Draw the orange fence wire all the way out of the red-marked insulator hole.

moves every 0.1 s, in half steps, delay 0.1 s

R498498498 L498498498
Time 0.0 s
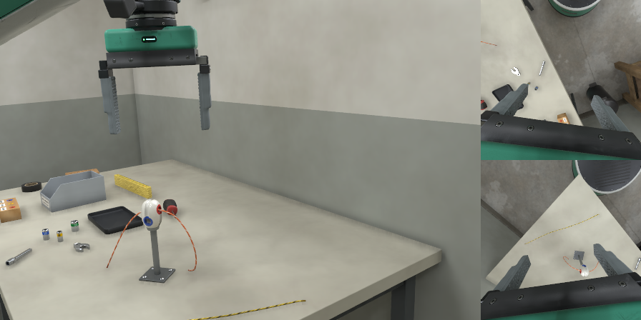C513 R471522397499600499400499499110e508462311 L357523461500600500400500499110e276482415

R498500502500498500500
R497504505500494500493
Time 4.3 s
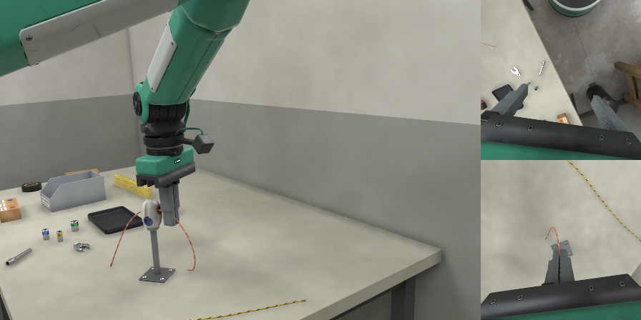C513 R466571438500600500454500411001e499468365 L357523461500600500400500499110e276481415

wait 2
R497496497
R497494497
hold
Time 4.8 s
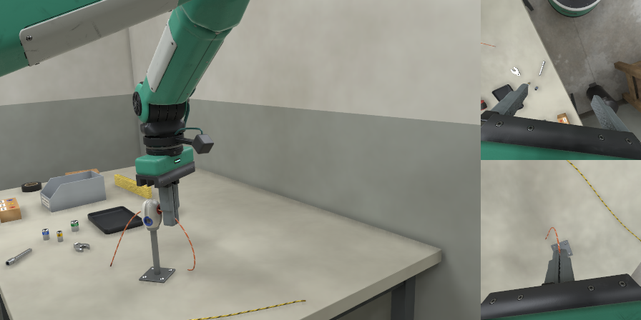C513 R466570438500600500454500411001e499468365 L357523461500600500400500499110e276481415

hold
R501498496
R507498495500498500500
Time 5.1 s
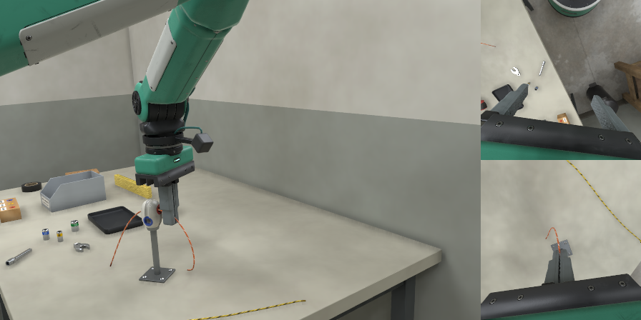C513 R465570438500600500454500411001e499467364 L357523461500600500400500499110e276481415

R516496491500496500500
R532494485500494500500
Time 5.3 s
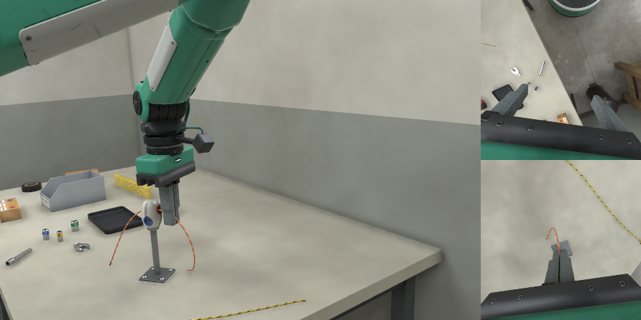C513 R466570437500600500455500411001e500468364 L357523461500600500400500499110e276481415

R547492480500490500500
R562492481500488498500
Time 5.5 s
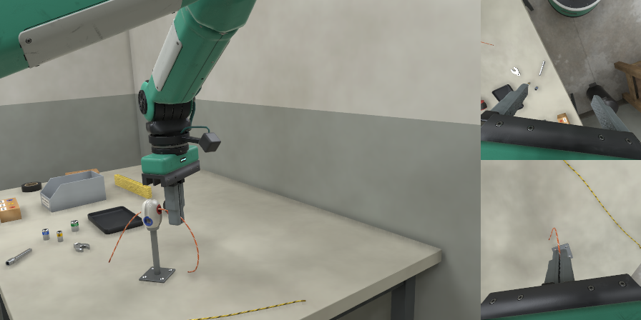C513 R469570436500600500457500410001e502469361 L357523461500600500400500499110e276481415

R569492485500486498500
R573492494499484496500
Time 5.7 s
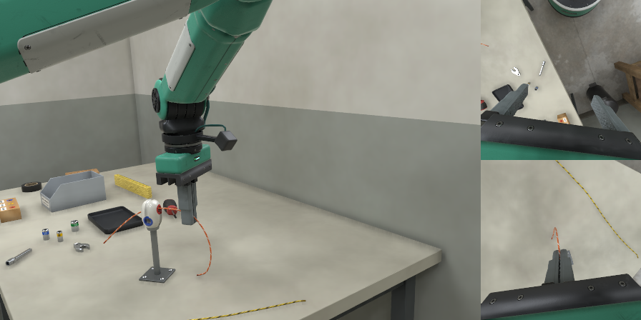C513 R476569434500600500461500408001e505471356 L357523460500600500400500499110e276481415

R578492501499482494500
R578492509500480492500
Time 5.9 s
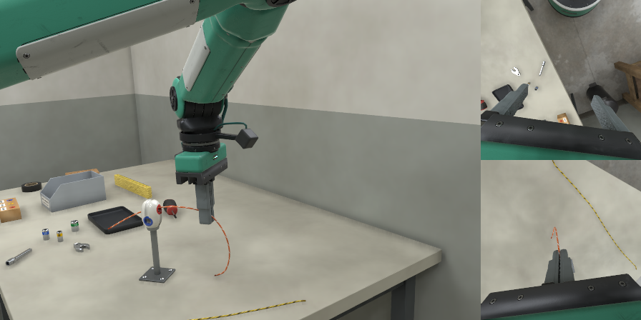C513 R484569433501600500467500406001e507473352 L357523460500600500400500499110e276481415

R579492513500480490500
R581492516500480490500
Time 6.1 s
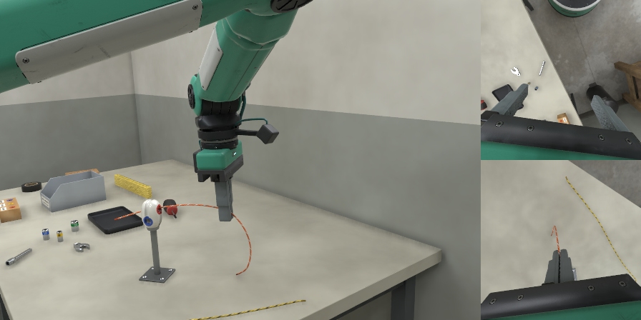C513 R492568434503600500474501404001e508475351 L357523461500600500400500499110e276481415

R581494516500480490500
R580494518501480488500
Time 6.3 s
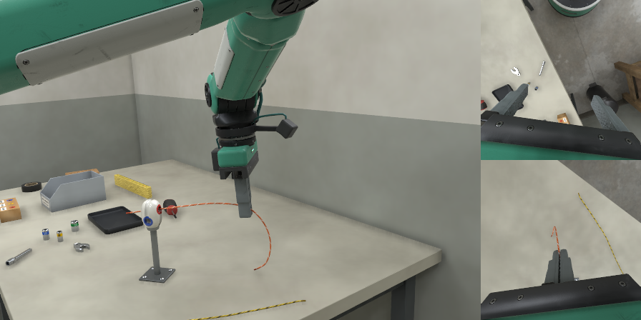C513 R501568436507600500481502402001e508475351 L357523461500600500400500499110e276481415

R577498521503482488500
R566516527503484486500
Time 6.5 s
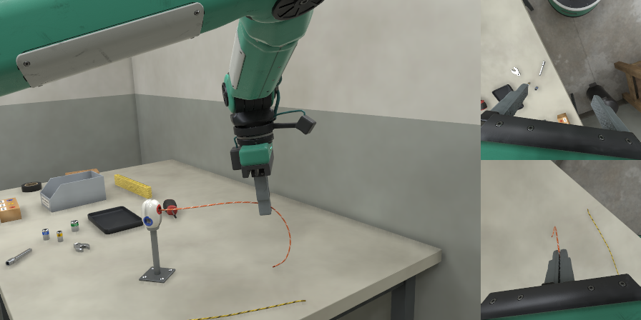C513 R510568438510599501489502401001e508476351 L357523461500600500400500499110e276481415

R550536534503486484500
R524556538504490482500
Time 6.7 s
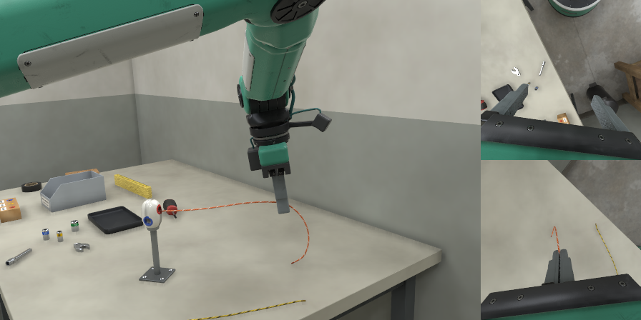C513 R518569441514599503495503400001e507477354 L357523460500600500400500499110e276481415

R504570538505496485500
R492574535505500485500
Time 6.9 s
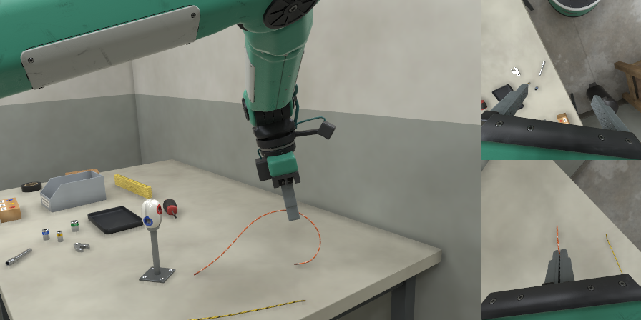C513 R522575445520598504499504400001e505478360 L357523461500600500400500499110e276481415

R491570531505500487500
R490562525504500491500
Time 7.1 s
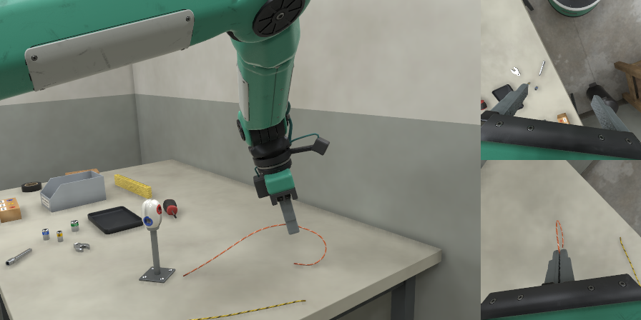C513 R522583449525597506499506400001e502479367 L357523461500600500400500499110e276481415

R490550516e462510559
R492534510e456494558
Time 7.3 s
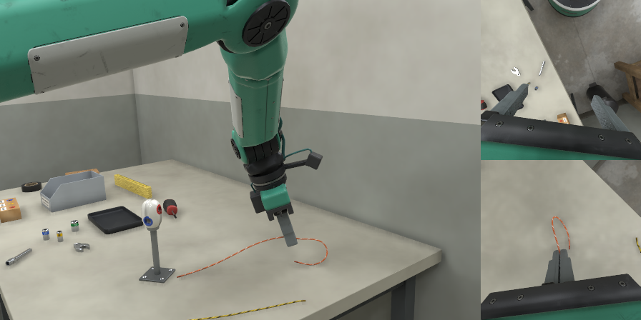C513 R521590452529596506500507400001e499482373 L357523461500600500400500499110e276481415

R494518507e461492549
R498506502500500498500e475496529
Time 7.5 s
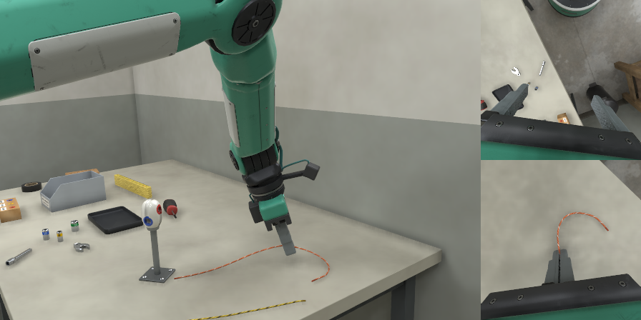C513 R520595453529595507500507400001e495481379 L357523461500600500400500499110e276481415

Re487498513
hold
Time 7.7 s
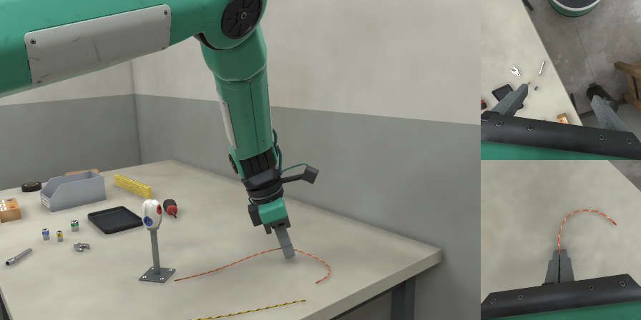C513 R520596454530595507500507400000e492480382 L357523461500600500400500499110e276481415

hold
hold
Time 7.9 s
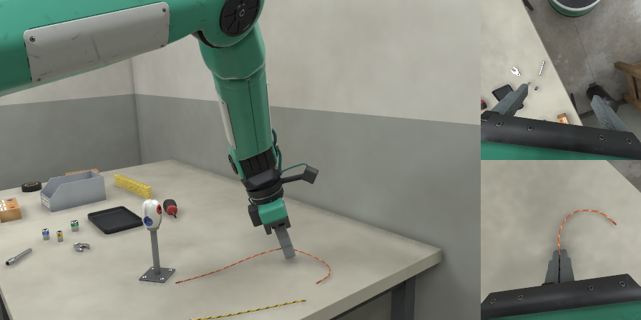C513 R520596454530595507500507400000e492480382 L357523460500600500400500499110e276481415

hold
hold
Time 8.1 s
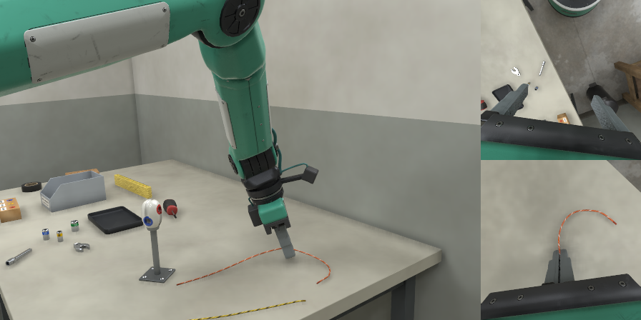C513 R520596454530595507500507400000e492480382 L357523461500600500400500499110e276481415

R498498498500500500540
R498498498500500500540
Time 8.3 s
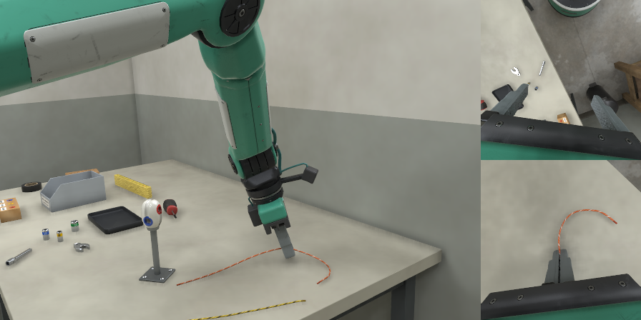C513 R520596454530595507500507400000e492480382 L357523461500600500400500499110e276481415

R498496498500500500540
R498496498500500500529
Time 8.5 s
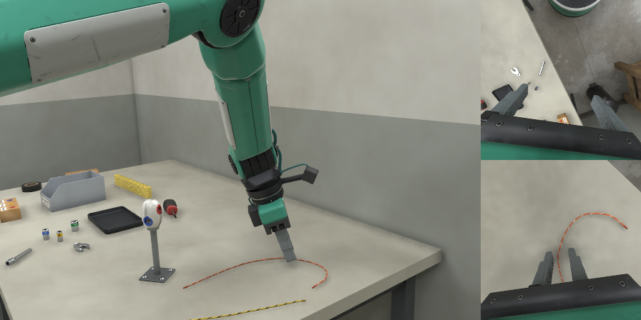C513 R520596454530595507500507400037e492480382 L357523461500600500400500499110e276481415

hold
hold
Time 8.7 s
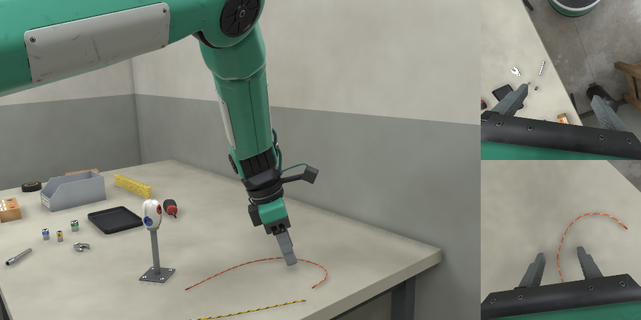C513 R520596454530595507500507400055e492480382 L357523461500600500400500499110e276481415

R498494498502500500505
R498486498
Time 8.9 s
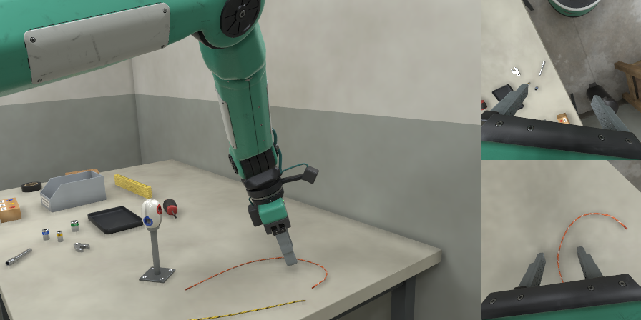C513 R520596454530595507500507400061e492480382 L357523461500600500400500499110e276481415

R498472498500500498514
R498448498
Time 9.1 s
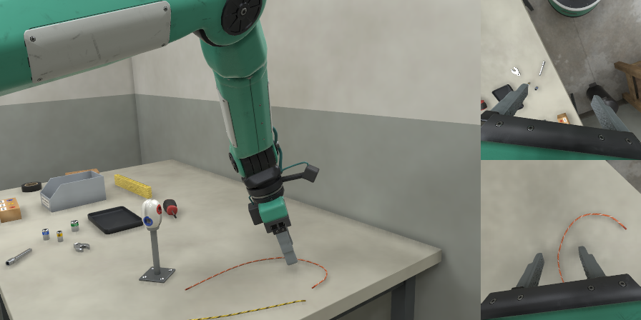C513 R521594454530595507500508400071e492479381 L357523461500600500400500499110e276481415

R497428495500500500517
R498414491
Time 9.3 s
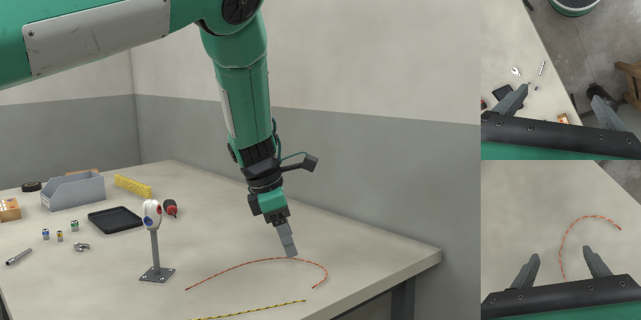C513 R520588454530595507500508400085e493476380 L357523461500600500400500499110e276481415

R500406490500500500514
R498408489e502458472
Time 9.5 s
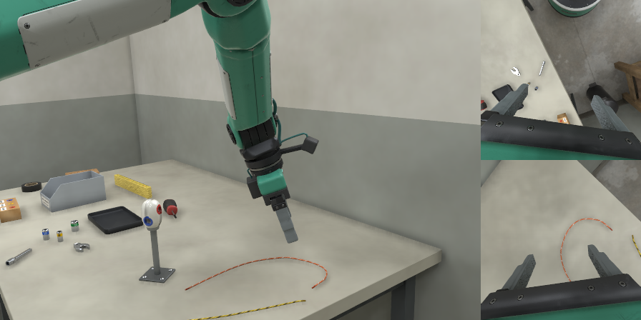C513 R520579453530595508500508400102e494472375 L357523461500600500400500499110e276481415

R499420487498500500504e499462477
R498440489
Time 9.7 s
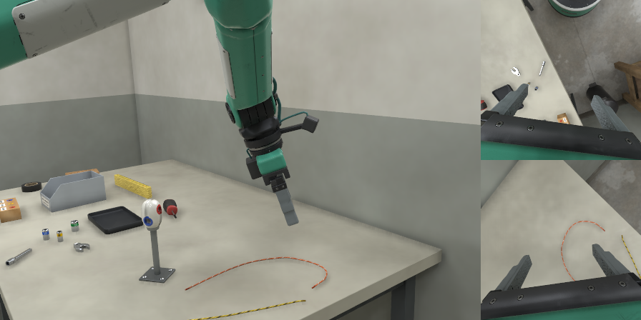C513 R520570452530595508500508400110e495466371 L357523460500600500400500499110e276481415

R500462492
R499482496
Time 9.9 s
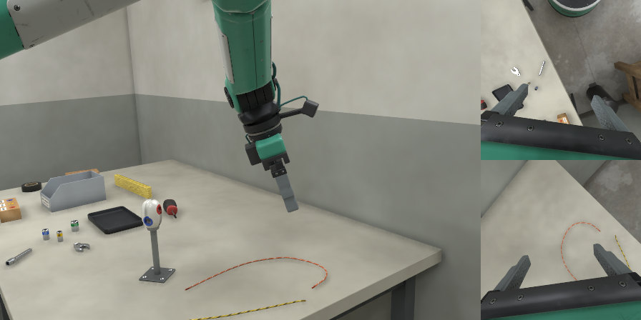C513 R520565451530595507500508400110e495463368 L357523461500600500400500499110e276481415

hold
hold
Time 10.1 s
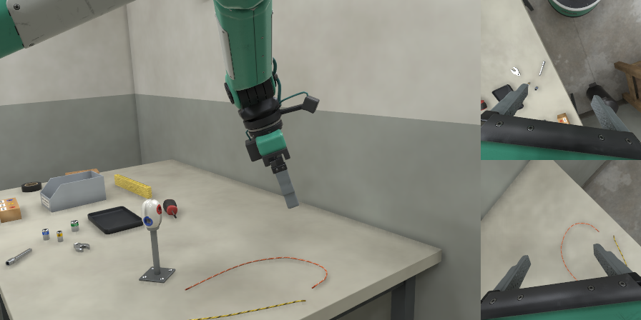C513 R520563451530595507500507400110e495462367 L357523461500600500400500499110e276481415

hold
hold
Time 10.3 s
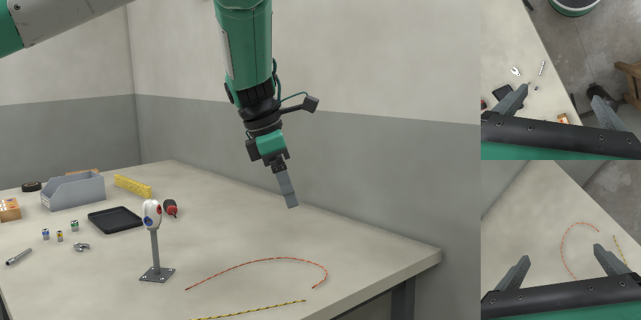C513 R520563451530595507500507400110e495462368 L357523461500600500400500499110e276481415

hold
hold
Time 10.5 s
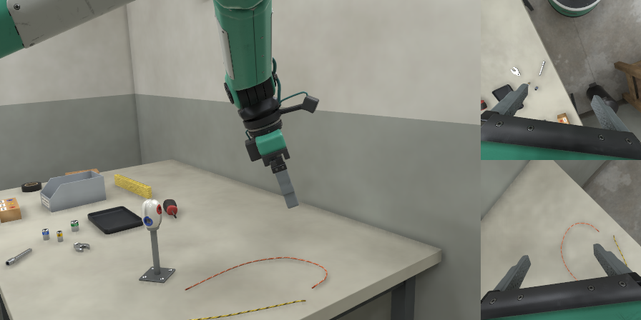C513 R520563451530595507500507400110e495462368 L357523461500600500400500499110e276481415

hold
hold
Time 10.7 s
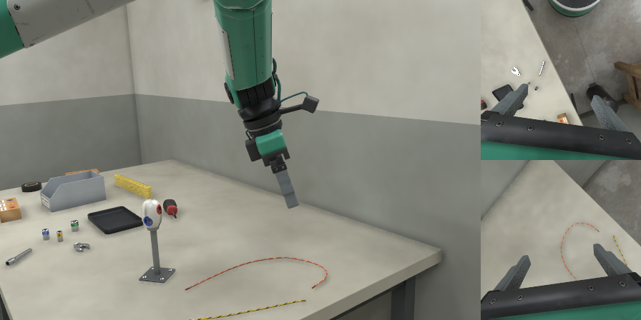C513 R520563451530595507500507400110e495462368 L357523461500600500400500499110e276481415

hold
hold
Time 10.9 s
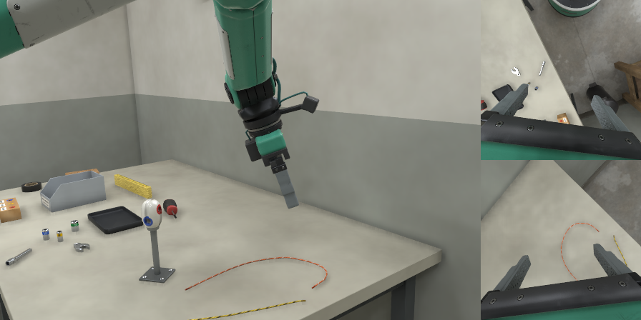C513 R520563451530595507500507400110e495462368 L357523461500600500400500499110e276481415

done
